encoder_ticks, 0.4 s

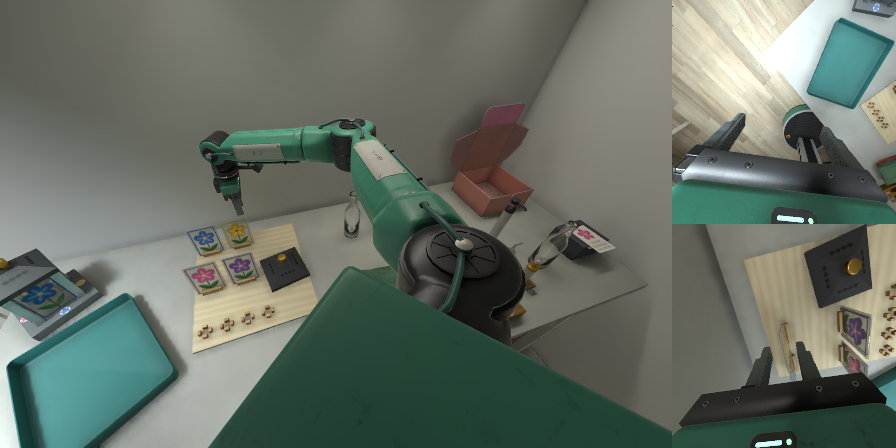R joints 83 48 -91 70 -92 83 151, 699 -412 188, -1 0 -100, -78 63 1, 36. L joints 125 56 -111 92 109 -98 34, 591 384 461, 0 0 -100, 0 -100 0, 110. Torso joints 724. Base. Head -57 44. Camera 101 -68 718, 39 -60 -70, -84 -55 0
2993,2596,1009,2848,1003,2987,3771,36,3467,2685,787,3093,3289,934,2432,110,724,0,0,2048,1401,2553

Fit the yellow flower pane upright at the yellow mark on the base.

2970,2539,1007,2798,994,2964,3754,36,3468,2685,788,3094,3289,934,2433,110,724,0,0,2048,1401,2553
